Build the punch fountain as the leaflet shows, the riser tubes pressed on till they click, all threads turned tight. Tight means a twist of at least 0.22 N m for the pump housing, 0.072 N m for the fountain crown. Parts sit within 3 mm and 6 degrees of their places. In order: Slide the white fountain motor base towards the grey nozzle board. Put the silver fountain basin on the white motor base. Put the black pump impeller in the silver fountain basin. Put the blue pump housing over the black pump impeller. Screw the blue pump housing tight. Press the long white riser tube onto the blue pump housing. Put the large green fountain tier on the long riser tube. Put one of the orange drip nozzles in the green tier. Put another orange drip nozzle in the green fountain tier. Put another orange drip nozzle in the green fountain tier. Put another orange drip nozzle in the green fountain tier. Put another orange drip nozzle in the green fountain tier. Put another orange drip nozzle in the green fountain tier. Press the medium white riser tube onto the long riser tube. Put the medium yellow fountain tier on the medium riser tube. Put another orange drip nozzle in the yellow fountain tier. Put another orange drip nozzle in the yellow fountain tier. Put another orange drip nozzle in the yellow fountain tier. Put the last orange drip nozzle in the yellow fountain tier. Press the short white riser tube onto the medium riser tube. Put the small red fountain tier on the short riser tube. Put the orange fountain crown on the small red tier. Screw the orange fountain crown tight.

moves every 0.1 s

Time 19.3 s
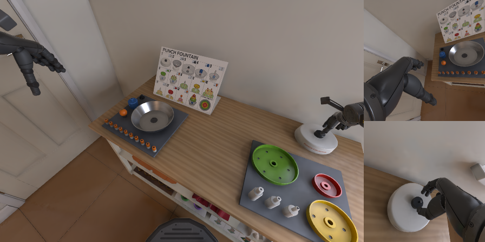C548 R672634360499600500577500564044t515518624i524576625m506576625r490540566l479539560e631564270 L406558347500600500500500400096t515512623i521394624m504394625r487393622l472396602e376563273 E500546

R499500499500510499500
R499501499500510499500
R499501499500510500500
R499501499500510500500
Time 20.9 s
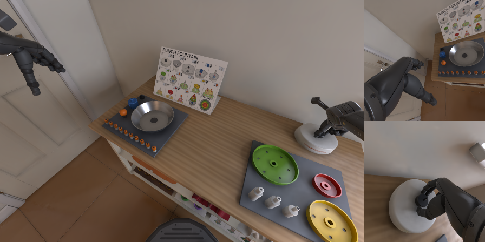C548 R671642359500600500592500539041t515519624i524575625m506575625r490540566l479539560e627568277 L406558347500600500500500400096t515512623i521394624m504394625r487393622l472396602e376563273 E500546

Rt500504500i500495500m500495500
Ri500495500m500495500
Rt500503500i500498500m500495500
Ri500498500m500498500
Rt501516497i499492498m500493498r500500498l500501498
Rt502527492i498486496m500488495r500500497l501500497
Rt502522494i499488497m500490496l501500497
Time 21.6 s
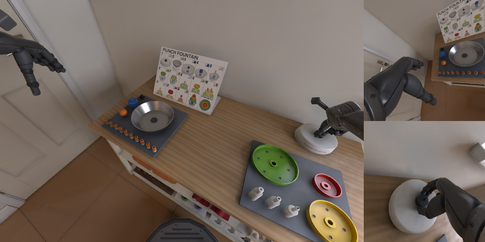C548 R671642359500600500592500539032t515523624i524571625m506570625r490540564l479539557e627568277 L406558347500600500500500400096t515512623i521394624m504394625r487393622l472396602e376563273 E500546

Rt502523494i499487497m499488496r500500497l501501497
R497499501t502522494r500500497l501501497
R494499502
R490498505t502524493i498486497m500488496r500500497l500500498
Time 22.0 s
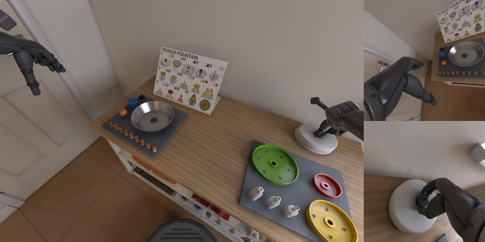C548 R671642359501600500592499538032t515524624i524571625m505570625r490540561l479540554e626568277 L406558347500600500500500400096t515512623i521394624m504394625r487393622l472396602e375563273 E500546

R484499508t503526492i498484496m500486495l500500498
R477499512t504529490i498482495m500483494r500501497l500500498
R470499516500499501500i497480494m500481493l500501498
R463499520t505528490i497481495m501481493r500501498 L497501500
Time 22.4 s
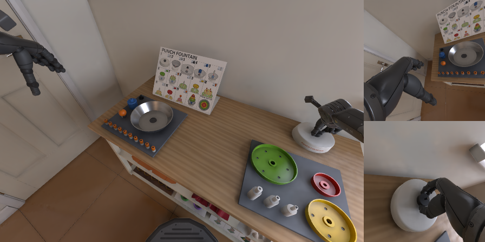C548 R666642362502600499593499537031t512527623i524572626m504574626r490541558l479540552e624568279 L405558347500600500500500400096t515512623i521394624m504394625r487393622l472396602e374563274 E500546

R458499523r500501499
R457499524
R459499523r500501499l500501499
R460499523
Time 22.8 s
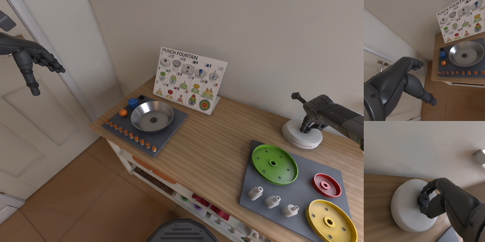C548 R655642368502600499593498537031t510528623i524573626m505575626r490542556l478541551e621569284 L405558347500600500500500400096t515512623i521394624m504394625r487393622l472396602e375563273 E500546

R459499523
R459499523r499501499
R458499523
R459499522
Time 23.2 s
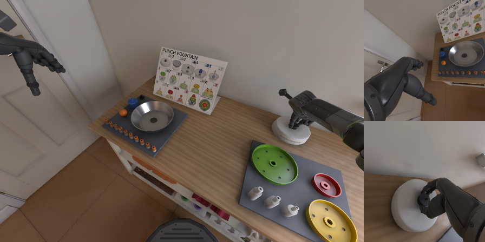C548 R643642374502600499593498537031t509528623i524573626m505575626r490542556l478542550e617570289 L406558347500600500500500400096t515512623i521394624m504394625r487393622l472396602e375563273 E500546

R459499522
R458499523
R458499523
R459499522
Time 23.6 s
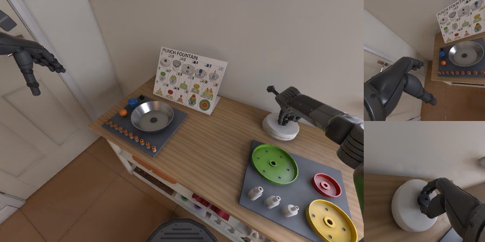C548 R632642381502600499593498537031t508528623i524572626m505576626r490543556l478542550e610571295 L406558347500600500500500400096t515512623i521394624m504394625r487393622l472396602e375563273 E500546

R458499522
R458499522
R457499522
R458499521
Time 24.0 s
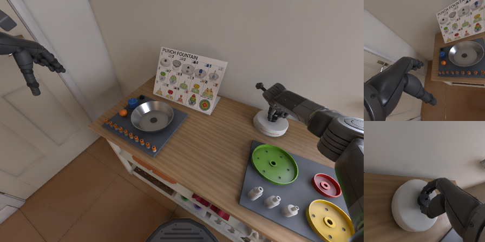C548 R621642387502600499593498537031t508529623i524572626m505576626r490543556l478542550e602571301 L406558347500600500500500400096t515512623i521394624m504394625r487393622l472396602e375563273 E500546

R457499520
R457499518
R456499517
R455499514
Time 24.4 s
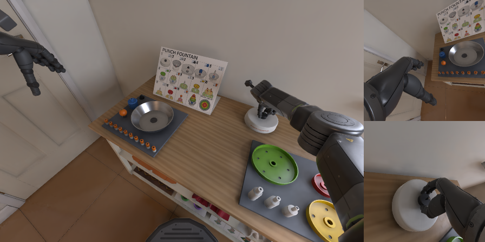C548 R610642392502600499593498537031t508529623i524573626m505577626r490543556l478542550e592572306 L406558347500600500500500400096t515512623i521394624m504394625r487393622l472396602e375563273 E500546

R454499511
R453499508
R455499504
R454499501
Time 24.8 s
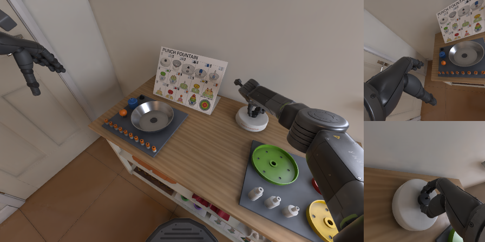C548 R598642394502600500593498537031t509531623i524574626m505578626r490543556l478542550e586572309 L406558346500600500500500400096t515512623i521394624m504394625r487393622l472396602e375563273 E500546

R454499498
R453500494
R455499490
R457499487
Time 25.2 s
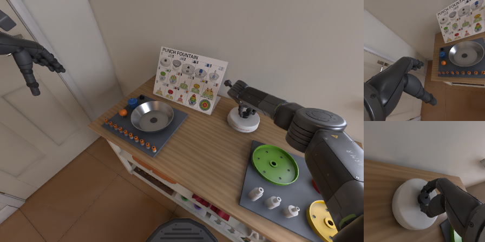C548 R585642391502600500593498537031t511532622i525576626m506580627r490543556l478542550e585572308 L406558346500600500500500400096t515512623i521394624m504394625r487393622l472396602e375563272 E500546

R459500485
R460500482
R461500479
R463500477
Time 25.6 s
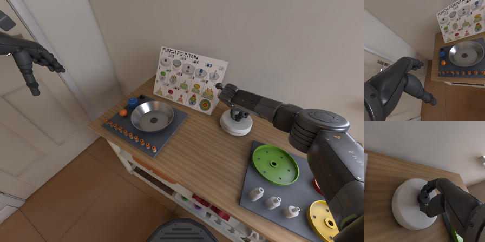C548 R574642385502600501592498538031t513533622i526577626m506580627r490543556l478542550e587572308 L406558346500600500500500400096t515512623i521394624m504394625r487393622l472396602e375563272 E500546

R465500476
R466500476
R467500476
R467500476
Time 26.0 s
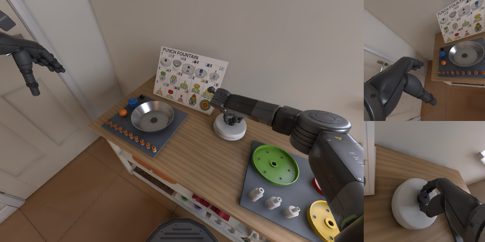C548 R564641377502600501592498538031t514533622i526577626m506580627r490543556l478542550e588573307 L406558346500600499500499400096t515512623i521394624m504394625r487393622l472396602e375563272 E500546

R467500475
R466500476
R466500477
R465500477
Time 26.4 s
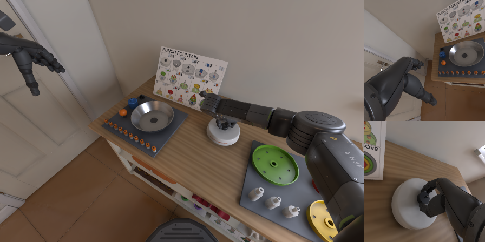C548 R553641370502600501592498538031t514533622i526578626m506580627r490543556l478542550e586574307 L406558346500600500500500400096t515512623i521394624m504394625r487393622l472396602e375563272 E500546

R465500478
R464500479
R463500480
R462500481e481499506
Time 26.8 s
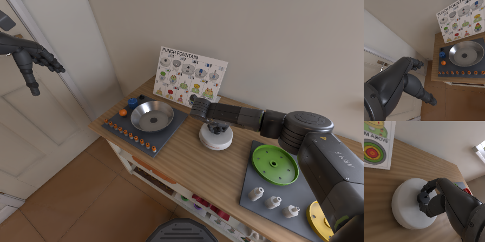C548 R543642363502600501593498538031t514533622i526578626m506580627r490543556l478542550e581575309 L406558346500600500500500400096t515512623i521394624m504394625r487393622l472396602e375563272 E500546

R463500482e480498506
R464500483e480500505
R467500484e481499504
R470500486e482495505
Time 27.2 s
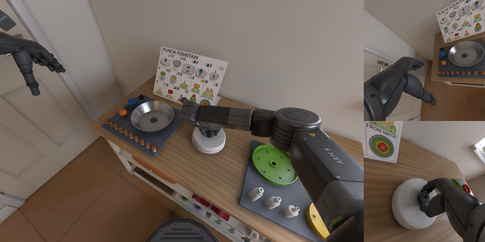C548 R533642359502600501593498538031t514534622i526578626m506580627r490543556l478542550e575574311 L406558346500600500500500400096t515512623i521394624m504394625r487393622l472396602e375563272 E500546

R473500488e484496504
R478500490
R482500492
hold
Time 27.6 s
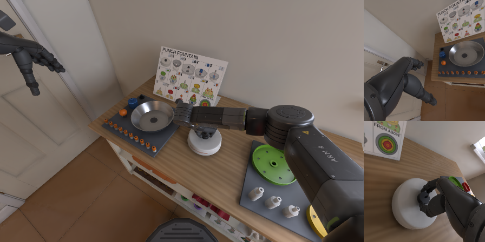C548 R528641357502600500593498538031t514533622i526578626m506580627r490543556l478542550e571573312 L406558346500600500500500400096t515512623i521394624m504394625r487393622l472396602e375563272 E500546

hold
hold
hold
hold
R497500498t503517494i497480496m500479495
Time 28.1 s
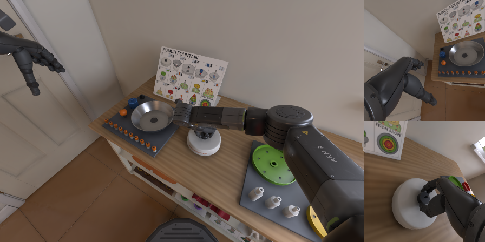C548 R528641357502600500592498538031t514533622i525578626m506580627r490543556l478542550e571573312 L406558346500600500500500400096t515512623i521394624m504394625r487393622l472396602e376563273 E500546

R501500499t501507498i499492499m500491499
R504500501t500500499i500501500m500501500
R505500501t500500499i500503500m500502500
R505500501t500500499i500503500m500503500
